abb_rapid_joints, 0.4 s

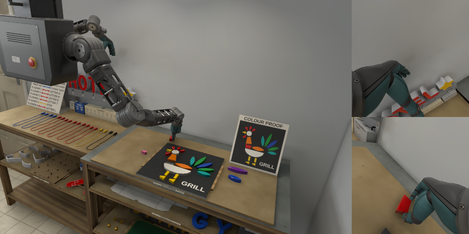R joints -2 36 3 75 59 -46 -38, 488 -483 36, 0 -1 -100, 96 28 0, 22, tips 15 20 124, 15 69 125, 6 44 71, -10 41 63. L joints 82 31 -67 110 53 -98 68, 540 61 481, 0 0 -100, -100 0 0, 96, tips 15 12 123, 21 -106 124, 4 -106 125, -13 -107 122. Torso joints 596. Base. Camera -757 -1002 737, 85 35 -38, 41 -91 7
T_ROB_R: MoveAbsJ [-1.7,36.2,2.9,75.2,59.0,-46.3,-38.0], vmax, fine, tool0;
T_ROB_R: g_MoveTo 21.8;
T_ROB_R: Set_thumb [14.8,19.6,124.2];
T_ROB_R: Set_index [15.1,68.6,125.2];
T_ROB_R: Set_middle [6.5,44.1,70.8];
T_ROB_R: Set_ring [-9.9,40.6,63.0];
T_ROB_L: MoveAbsJ [81.6,31.2,-67.4,109.6,53.0,-98.0,68.0], vmax, fine, tool0;
T_ROB_L: g_MoveTo 96.0;
T_ROB_L: Set_thumb [15.1,12.0,123.1];
T_ROB_L: Set_index [21.1,-105.7,124.2];
T_ROB_L: Set_middle [4.0,-106.2,125.3];
T_ROB_L: Set_ring [-12.5,-106.9,121.6];
Set_torso [596.4];
Set_base [0.0,0.0,0.0];

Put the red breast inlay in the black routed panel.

T_ROB_R: MoveAbsJ [-12.8,34.7,11.6,89.7,46.0,-48.3,-16.4], vmax, fine, tool0;
T_ROB_R: g_MoveTo 7.3;
T_ROB_R: Set_thumb [15.8,32.5,122.2];
T_ROB_R: Set_index [16.1,56.6,122.2];
T_ROB_R: Set_middle [6.5,44.1,65.8];
T_ROB_R: Set_ring [-9.9,40.6,58.9];
T_ROB_L: MoveAbsJ [81.5,31.3,-67.4,109.8,52.9,-98.0,68.0], vmax, fine, tool0;
